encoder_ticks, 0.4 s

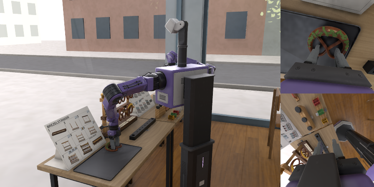R joints 80 61 118 118 40 141 -107, 432 -238 373, 0 0 -100, -95 -32 0, 35. L joints 91 101 40 122 46 61 45, 249 420 23, -4 -2 -100, 53 -85 0, 50. Torso joints 825. Base. Camera -1175 1157 792, 81 -54 -24, -56 -83 -1
2961,2737,3394,3387,2505,3658,834,35,3083,3200,2509,3431,2571,2737,2564,50,825,0,0,2048

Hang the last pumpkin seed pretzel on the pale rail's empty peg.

2961,2736,3394,3386,2504,3658,834,35,3084,3186,2495,3420,2574,2720,2572,50,825,0,0,2048
